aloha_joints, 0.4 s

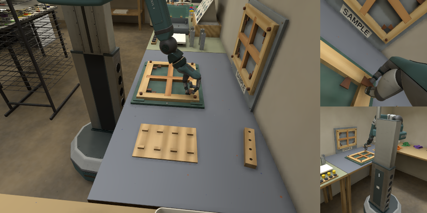R joints -79 82 78 -19 -7, 171 601 861, 8 1 -100, 10 100 1, 3, tips 15 34 124, 16 61 125, 6 44 73. Torso joints 900. Base. Camera 952 599 1366, -78 -14 -62, -19 98 1
[-1.372, 1.439, 1.364, -0.325, -0.129, 0.03, 0.015, 0.034, 0.124, 0.016, 0.061, 0.125, 0.006, 0.044, 0.073, 0.900, 0.000, 0.000, 0.000]

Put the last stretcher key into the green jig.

[-1.411, 1.473, 1.461, -0.469, -0.287, 0.02, 0.015, 0.035, 0.124, 0.016, 0.060, 0.126, 0.006, 0.044, 0.072, 0.900, 0.000, 0.000, 0.000]
